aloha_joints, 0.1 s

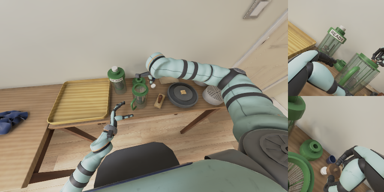R joints 65 50 -56 119 82 -120 125, 489 -141 163, 1 -1 -100, 98 -21 1, 16, tips 15 19 91, 14 57 92, 5 38 53. L joints -7 21 -39 123 -30 -21 135, 365 15 94, 38 -92 -9, -92 -38 0, 79, tips 13 7 104, 17 -85 106, 3 -85 105. Torso joints 268. Base. Camera 117 -16 564, 55 -13 -82, -21 -98 2
[-0.127, 0.367, -0.687, 2.145, -0.518, -0.364, 2.350, 0.98, 0.013, 0.007, 0.104, 0.017, -0.085, 0.106, 0.003, -0.085, 0.105, 1.140, 0.874, -0.971, 2.078, 1.423, -2.099, 2.185, 0.20, 0.015, 0.019, 0.091, 0.014, 0.057, 0.092, 0.005, 0.038, 0.053, 0.268, 0.000, 0.000, 0.000]

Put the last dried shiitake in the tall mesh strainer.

[-0.127, 0.367, -0.688, 2.145, -0.517, -0.364, 2.350, 0.99, 0.013, 0.007, 0.105, 0.017, -0.085, 0.106, 0.003, -0.086, 0.105, 1.208, 0.822, -1.002, 2.153, 1.502, -2.161, 2.237, 0.01, 0.014, 0.023, 0.089, 0.016, 0.050, 0.090, 0.005, 0.038, 0.053, 0.268, 0.000, 0.000, 0.000]
